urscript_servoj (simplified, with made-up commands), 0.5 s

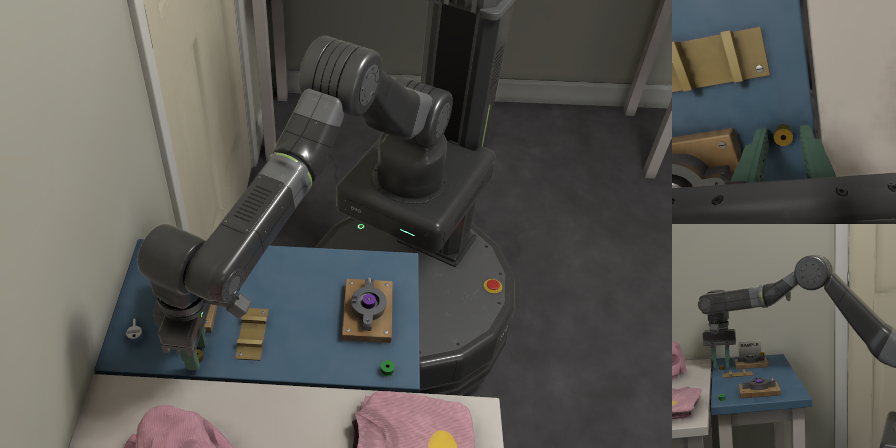R joints -3 55 43 0 82 70, 737 -27 799, 0 0 -100, 92 40 0, 31. Torso joints 253. Base. Camera 1190 514 1792, -58 -37 -72, -53 85 0
servoj([-0.0569, 0.9560, 0.7506, -0.0008, 1.4339, 1.2155])
rq_move(183)
set_torso([0.253])
set_base([0.000, 0.000, 0.0000])

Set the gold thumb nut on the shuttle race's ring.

servoj([-0.0564, 0.9569, 0.7579, -0.0009, 1.4262, 1.2150])
rq_move(224)
